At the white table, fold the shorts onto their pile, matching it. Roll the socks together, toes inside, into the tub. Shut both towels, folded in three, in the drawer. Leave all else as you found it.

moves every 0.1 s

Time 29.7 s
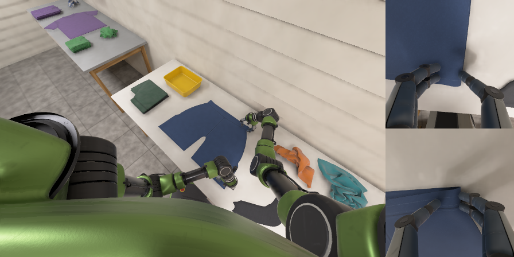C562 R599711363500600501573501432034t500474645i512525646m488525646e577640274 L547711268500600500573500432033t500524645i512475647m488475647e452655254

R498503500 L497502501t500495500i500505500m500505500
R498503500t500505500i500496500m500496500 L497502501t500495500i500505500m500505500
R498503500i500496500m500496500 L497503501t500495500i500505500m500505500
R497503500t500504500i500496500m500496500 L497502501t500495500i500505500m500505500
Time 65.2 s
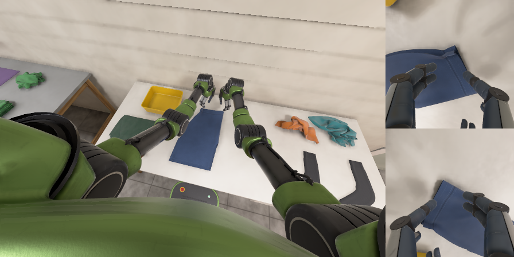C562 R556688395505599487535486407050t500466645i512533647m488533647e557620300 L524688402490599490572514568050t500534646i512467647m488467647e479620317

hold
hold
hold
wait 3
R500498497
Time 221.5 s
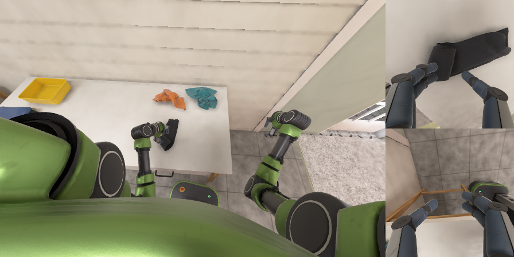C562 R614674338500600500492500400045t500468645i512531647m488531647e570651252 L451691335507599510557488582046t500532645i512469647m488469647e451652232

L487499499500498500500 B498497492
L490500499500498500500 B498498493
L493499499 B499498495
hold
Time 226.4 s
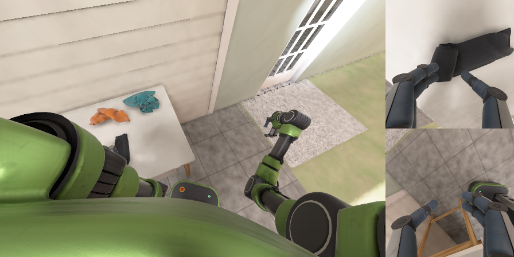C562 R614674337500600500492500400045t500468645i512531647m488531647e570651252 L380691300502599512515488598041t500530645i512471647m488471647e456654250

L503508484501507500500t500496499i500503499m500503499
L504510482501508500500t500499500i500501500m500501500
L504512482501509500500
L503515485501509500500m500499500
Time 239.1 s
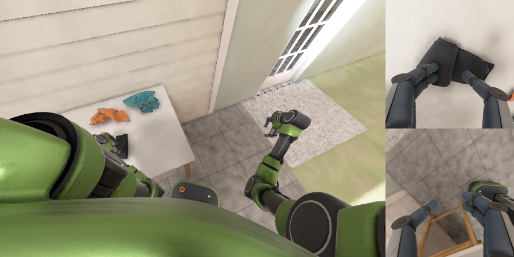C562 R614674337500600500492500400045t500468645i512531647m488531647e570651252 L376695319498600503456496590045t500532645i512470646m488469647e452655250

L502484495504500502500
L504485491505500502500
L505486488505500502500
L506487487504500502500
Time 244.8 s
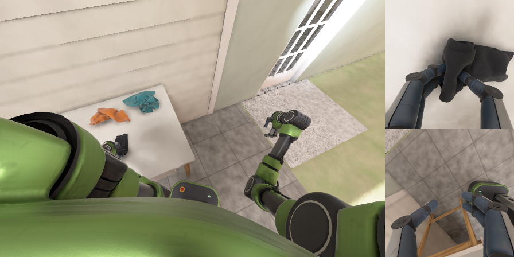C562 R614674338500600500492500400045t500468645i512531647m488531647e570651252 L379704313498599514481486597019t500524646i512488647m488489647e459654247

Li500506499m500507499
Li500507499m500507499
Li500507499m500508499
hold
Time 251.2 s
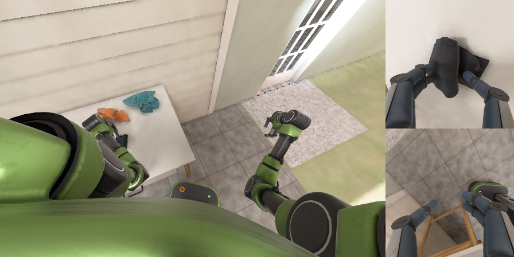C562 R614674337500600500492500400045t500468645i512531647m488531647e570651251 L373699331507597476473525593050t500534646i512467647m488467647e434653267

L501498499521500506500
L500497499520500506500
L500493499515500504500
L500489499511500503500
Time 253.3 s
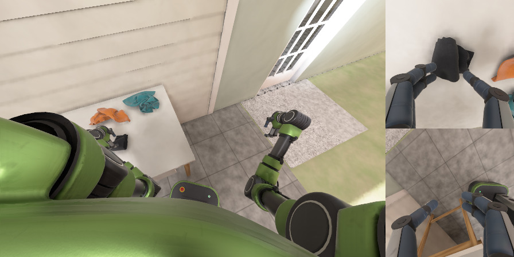C562 R614674337500600500492500400045t500468645i512531647m488531647e570651252 L374687327497599511472488595050t500534646i512467647m488467647e447655253

L504508489
L505511486502502500500
L505515486502502501500
L505518487502503501500
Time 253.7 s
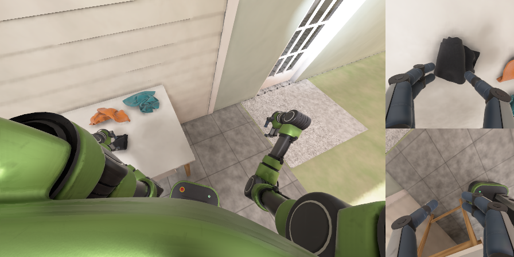C562 R614674337500600500492500400045t500468645i512531647m488531647e570651252 L376691323497599513474487596056t500537646i512464647m488464647e451655250

L503519492
L502521496
L500522499
L500522500
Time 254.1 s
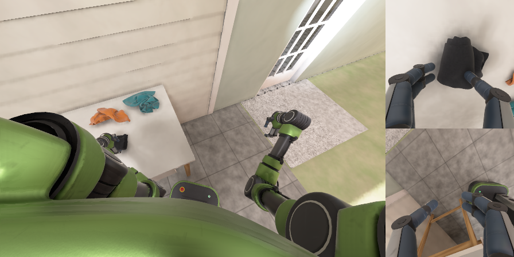C562 R614674337500600500492500400045t500468645i512531647m488531647e570651252 L376698322496599514476486596056t500537646i512464647m488464647e454655249

L500518501
L500514501
hold
hold
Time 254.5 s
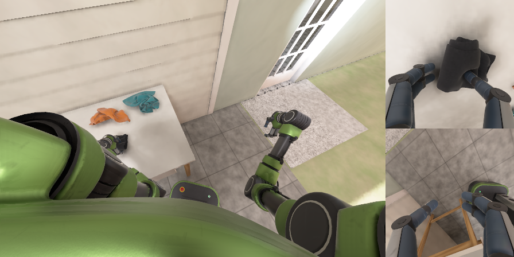C562 R614674337500600500492500400045t500468645i512531647m488531647e570651252 L376703322496599514476486596056t500537646i512464647m488464647e454655249

L500501499
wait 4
L500501499
Lt500499500
hold
L499501500
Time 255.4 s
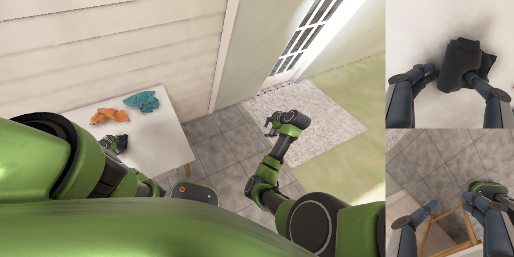C562 R614674337500600500492500400045t500468645i512531647m488531647e570651252 L376704322496599514476485596056t500537646i512464647m488464647e454655249

hold
hold
L500501499
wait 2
L500501500t500495500i500505500m500505500
L500501501
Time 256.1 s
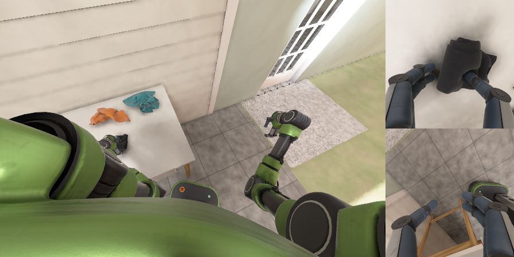C562 R614674337500600500492500400045t500468645i512531647m488531647e570651252 L376704322496599514476485596055t500537646i512465647m488465647e454655249

L499501502t500495500i500505500m500505500
L499500502t500495500i500506500m500506500
L499500502t500495500i500506500m500506500
Lt500495500i500506500m500506500
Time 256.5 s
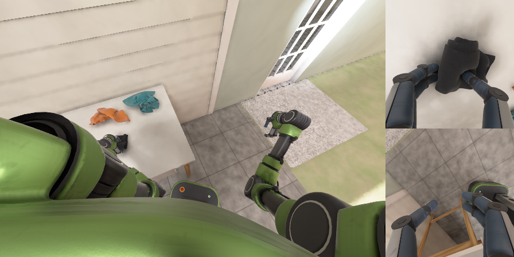C562 R614674337500600500492500400045t500468645i512531647m488531647e570651252 L376704323496599514476485596045t500533646i512470647m488471647e453655249

L499501502t500495500i500506500m500506500
L499502502t500495500i500506500m500506500
L499501502t500495500i500506500m500506500
L499501502t500494500i500506500m500506500
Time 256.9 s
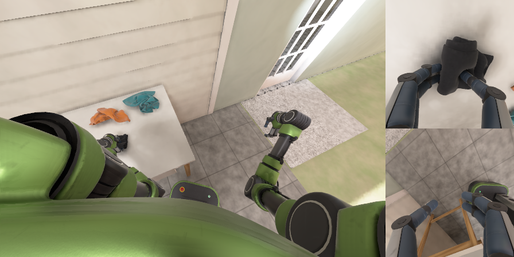C562 R614674337500600500492500400045t500468645i512531647m488531647e570651252 L376704324496599514476485596034t500528646i512478647m488478647e452655250

Li500506500m500506500
L499502502t500494500i500506500m500506500
Lt500494499i500507499m500507499
L499502502t500499499i500507499m500507499
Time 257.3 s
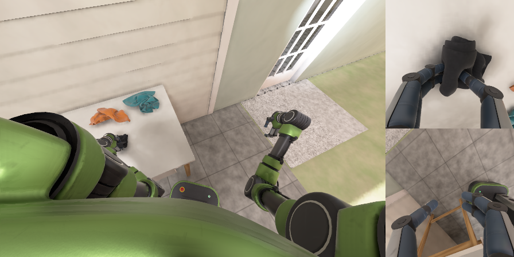C562 R614674338500600500492500400045t500468645i512531647m488531647e570651252 L375704325496599514476485596025t500525646i512484647m488483647e452655250

L500502502i500506499m500507499
L499502502i500506500m500506500
L499501502i500506500m500506500
L499501503t500501500m500507499
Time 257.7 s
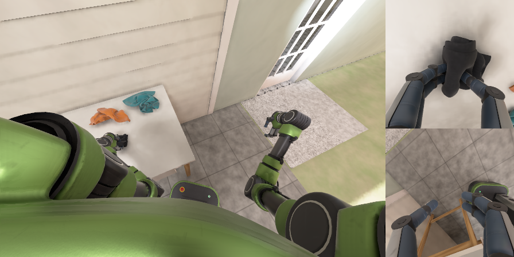C562 R614674338500600500492500400045t500468645i512531647m488531647e570651252 L375704326496599514476485596022t500526645i512488647m488487648e451655250

Li500507499m500508499
Li500507499m500508499
Lt500500501i500507499m500507499
Li500507499m500508499
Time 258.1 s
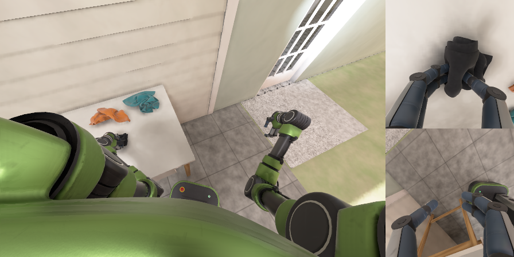C562 R614674338500600500492500400045t500468645i512531647m488531647e570651252 L375704327496599514476485596020t500529646i512492648m488492648e451655251

Lt500499500i500507499m500508499
L500502500t500494499i500505498m500506498
Lt500489497i500508496m500508496
Lt500485496i500510495m500510494
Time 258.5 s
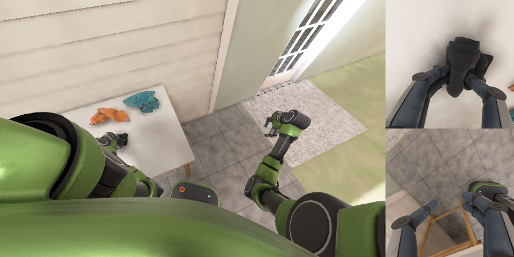C562 R614674338500600500492500400045t500468645i512531647m488531647e570651252 L375704327496599514476485596018t500530646i512496647m488496648e451655251

hold
hold
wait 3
L499499500497500499500
L499496501494500498500
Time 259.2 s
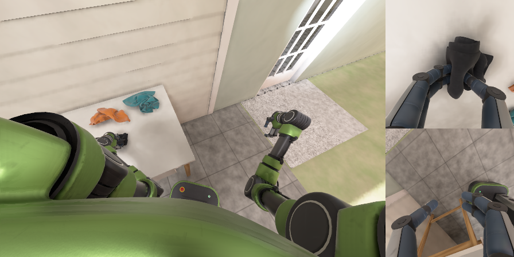C562 R614674338500600500492500400045t500468645i512531647m488531647e570651252 L375704327496599513476486596012t500527645i512498646m488498646e450655251

L498491503490500497500
L498488504486500496500
L497487505483500495500
L497487506482500494500
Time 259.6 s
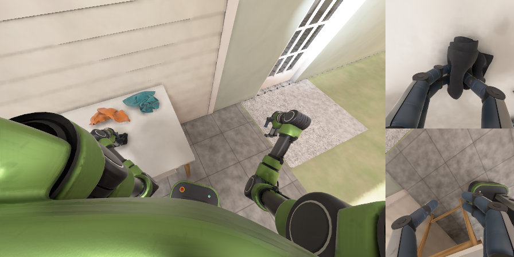C562 R614674337500600500492500400045t500468645i512531647m488531647e570651252 L375700328501600497476503597012t500526645i512497646m488498646e445655255

L497488506481500494500
L497490506481500495500
L497492506481500495500
L498494506481500495500
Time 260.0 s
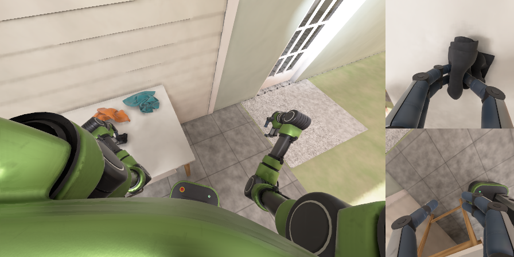C562 R614674337500600500492500400045t500468645i512531647m488531647e570651252 L374698329506597478476523594011t500526645i512497647m488498646e435653265

L498495507481500495500
L497496508481500495500
L496498509481500495500
L495499511481499495500
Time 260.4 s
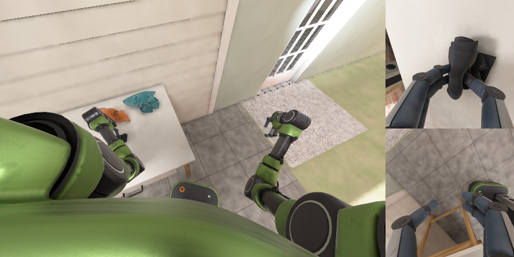C562 R614674337500600500492500400045t500468645i512531647m488531647e570651251 L373697332513588455478547586011t500526645i512497647m488498646e427650276

L495500513481499495500
L495501515481500495500
L494501515482500495500
L494502515483500496500
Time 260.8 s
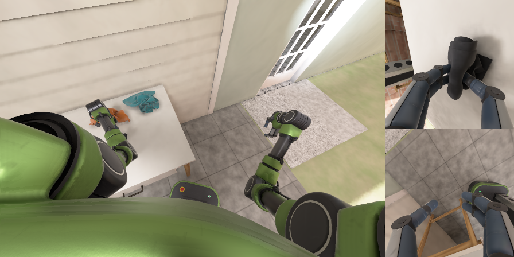C562 R614674337500600500492500400045t500468645i512531647m488531647e570651251 L371697336517577439481564575011t500525645i512497647m488497646e419642289

L494503515484500496500
L495504514486500497500
L496504512488500497500
L497504508491500498500
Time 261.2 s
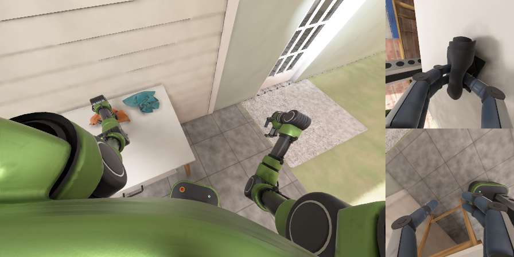C562 R614674337500600500492500400045t500468645i512531647m488531647e570651251 L370698341521564426484577562011t500525645i512497647m488497646e411631302

hold
hold
L501499499500500500500
L501499499
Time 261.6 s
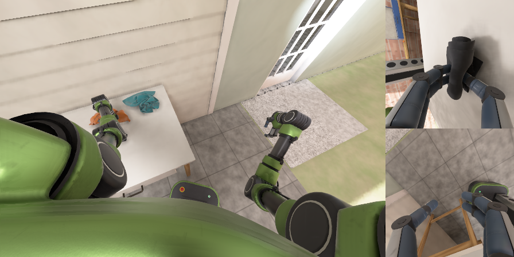C562 R614674337500600500492500400045t500468645i512531647m488531647e570651251 L369699342521560423485580558011t500525645i512497647m488497646e408627307

hold
hold
hold
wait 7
L500498499503500501500
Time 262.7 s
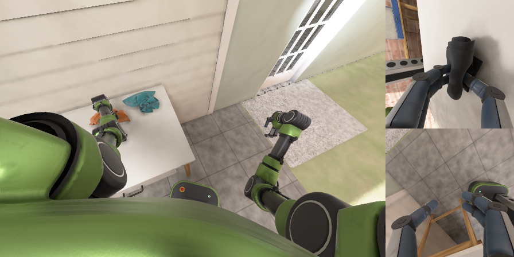C562 R614674337500600500492500400045t500468645i512531647m488531647e570651251 L369699342521560423485580558011t500525645i512497647m488497646e408626307

L501497500506500502500t500496499i500499499m500499499
L501496500508500503500t500510501i500477502m500477502
L501495500509500503500t500521501i500466501m500466501
L501496500512500503500t500524501i500462500m500461500
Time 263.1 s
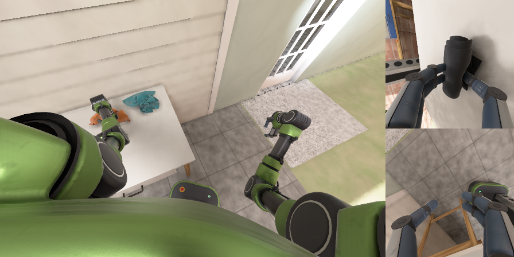C562 R614674337500600500492500400045t500468645i512531647m488531647e570651251 L369698342520565427483576563026t500529645i512486648m488487648e411632302

L501497500515500504500i500471498m500471498
L500498500517500505500t500507500i500484498
L500498500518500505500m500493499
L500498499518500505500m500498500
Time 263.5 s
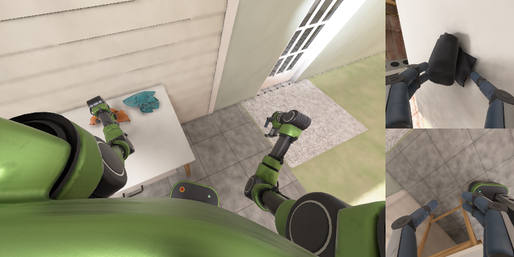C562 R614674337500600500492500400045t500468645i512531647m488531647e570651251 L369698343516578439480563575079t500549646i512453647m488453647e416639293

L500499500518500505500
L501499500519500505500
L500499500519500505500
L500499499519500505500
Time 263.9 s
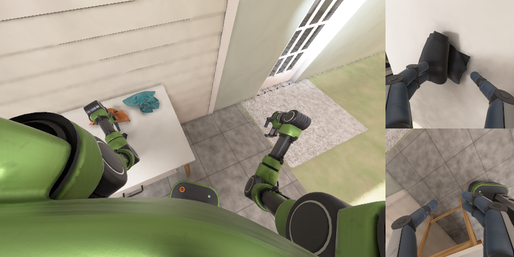C562 R614674337500600500492500400045t500468645i512531647m488531647e570651251 L369698344511591460476541588080t500549646i512452647m488452647e422645284

L500498499519500505500
L501498499520500506500
L501498499521500506500
L501498499521500506500
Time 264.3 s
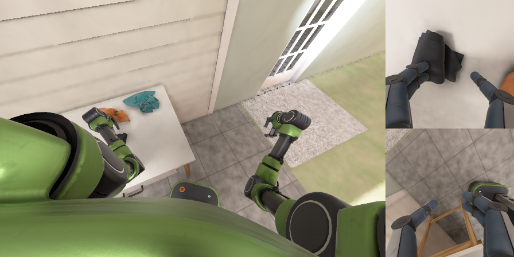C562 R614674337500600500492500400045t500468645i512531647m488531647e570651251 L369698345505598482474519595080t500549646i512452647m488452647e428650274

L500497499520500505500
L500494499515500504500
L500491499510500503500
L500488499507500502500
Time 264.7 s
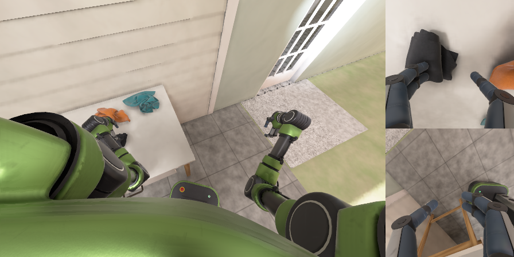C562 R614674337500600500492500400045t500468645i512531647m488531647e570651252 L368696345499600501474499597080t500549646i512452647m488452647e433653267

L501487498505500501500
L502485493505500501500
L503482488505500501500
L504480484505500501500
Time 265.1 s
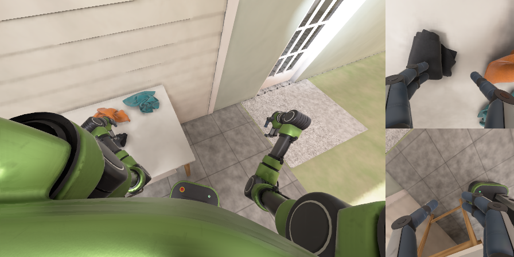C562 R614674337500600500492500400045t500468645i512531647m488531647e570651251 L369692344498600507474493596080t500549646i512452647m488452647e436653264

L504480484505500501500
L504486488503500501500
hold
hold
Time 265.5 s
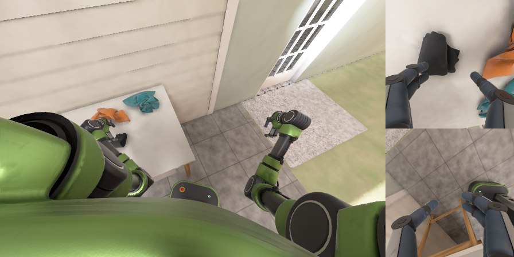C562 R614674337500600500492500400045t500468645i512531647m488531647e570651252 L370686340497599512474488596080t500549646i512452647m488452647e439654261

hold
hold
hold
L500500495t500492500i500508500m500508500
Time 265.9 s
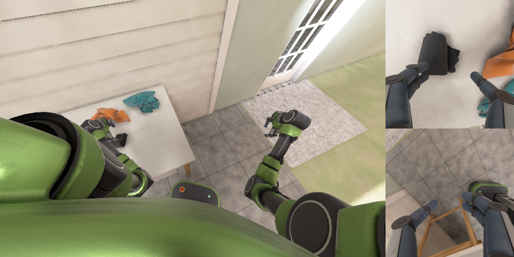C562 R614674337500600500492500400045t500468645i512531647m488531647e570651251 L370686340497599511474488596080t500549646i512452647m488452647e439654261

L500501491501501500500t500489500i500512500m500512500
L501503485501502500500t500499500i500501500m500501500
L501504481501503500500t500496500i500503500m500503500
L501505478t500497500i500503500m500503500
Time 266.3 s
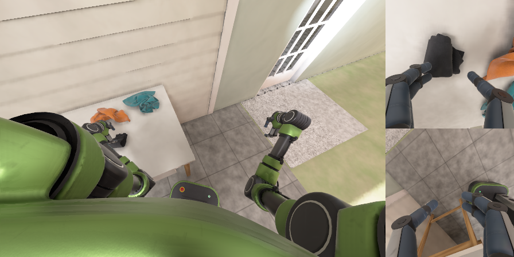C562 R614674337500600500492500400045t500468645i512531647m488531647e570651252 L370688335497599512476487596067t500542646i512458647m488459647e440654259

L501506478501503500500i500504500m500504500
L501508478501503500500t500493498i500506499m500506499
L501510479501504500500t500498500i500503500m500502500
L501513482501504500500t500496500i500503500m500503500
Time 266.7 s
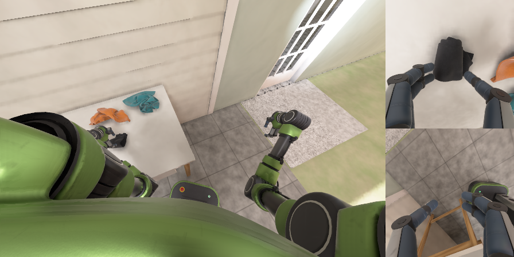C562 R614674337500600500492500400045t500468645i512531647m488531647e570651252 L370690329497599513479486597056t500536645i512464646m488464646e444655255

L500516486501504500500t500501500i500500501m500500501
L500519492t500501500
L500521496i500499500m500499500
L500521499
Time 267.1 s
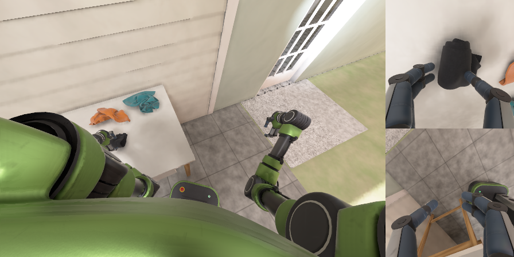C562 R614674337500600500492500400045t500468645i512531647m488531647e570651252 L370697326498599514483486597057t500537645i512463647m488464647e446655254

L500521500
L500518501
L499514501
L500509500
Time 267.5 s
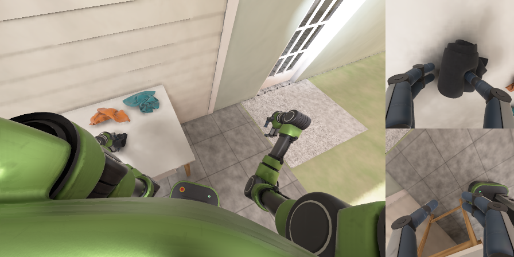C562 R614674337500600500492500400045t500468645i512531647m488531647e570651252 L370703327498599514483486597057t500537645i512463647m488463647e446655254

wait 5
Lt500501500
hold
hold
L500501500
hold
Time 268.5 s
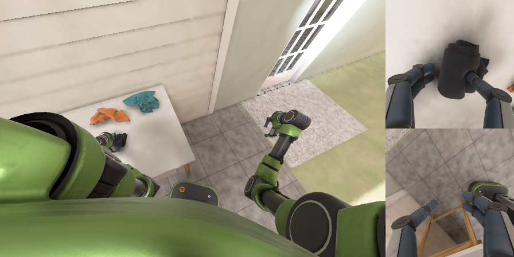C562 R614674337500600500492500400045t500468645i512531647m488531647e570651252 L370704327498599514483485597058t500538645i512463647m488463647e446655254

hold
L500501499
hold
L500501499t500500501
hold
hold
Lt500499500
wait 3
Lt500494500i500505500m500505500
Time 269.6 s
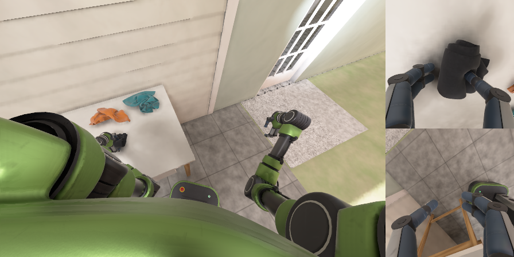C562 R614674337500600500492500400045t500468645i512531647m488531647e570651252 L370704327498599514483485597057t500537646i512463647m488463647e446655254

L499501500
Li500505500m500505500
L499500501t500494500i500505500m500505500
L500500501t500494500i500505500m500505500
